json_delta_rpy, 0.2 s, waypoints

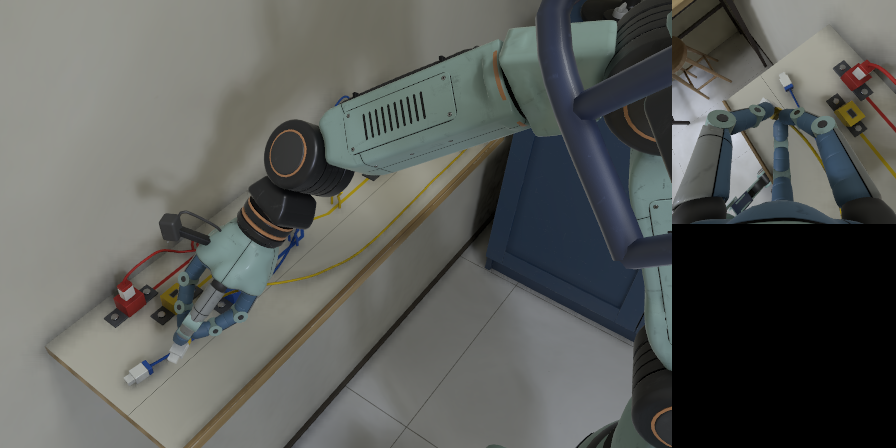R 479 235 70, 33 55 -77, 38 -82 -42, 7, tips 0 -22 146, 3 0 145, -9 1 143. Base. Camera 65 558 728, 39 -60 -70, -84 -55 0

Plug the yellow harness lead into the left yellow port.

{"arm": {"position": {"x": 19.8, "y": -12.6, "z": 17.6}, "rotation": {"roll": -11.4, "pitch": -12.7, "yaw": 12.9}, "grip": 0.03, "thumb": {"thumb_x": 0.0, "thumb_y": 0.3, "thumb_z": 0.1}, "index": {"index_x": -10.1, "index_y": -2.4, "index_z": -5.6}, "middle": {"middle_x": 8.8, "middle_y": 0.2, "middle_z": -4.0}}, "base": {"forward": 0.1, "left": 0.0, "turn_left": 0.0}}
